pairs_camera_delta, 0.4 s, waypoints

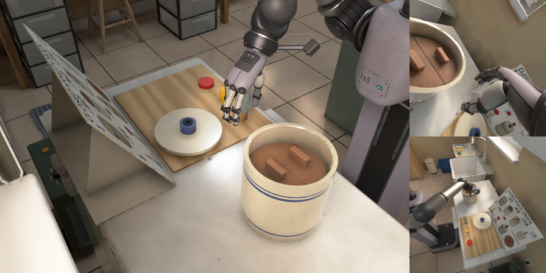R 78 -51 766, 2 73 68, -67 51 -54, 57, tips 12 5 104, 20 75 105, 5 75 105, -9 34 55. Base. Camera 684, -2 -73 -68

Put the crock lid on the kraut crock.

position x=-102 y=-28 z=+133 rotation rx=-0.1 ry=-5.2 rz=-4.8 grip=-1 thumb thumb_x=+0 thumb_y=-1 thumb_z=+0 index index_x=+0 index_y=-2 index_z=+0 middle middle_x=+0 middle_y=-2 middle_z=+0 ring ring_x=+0 ring_y=+0 ring_z=-1 | base forward=+0 left=+0 turn_left=+0.0
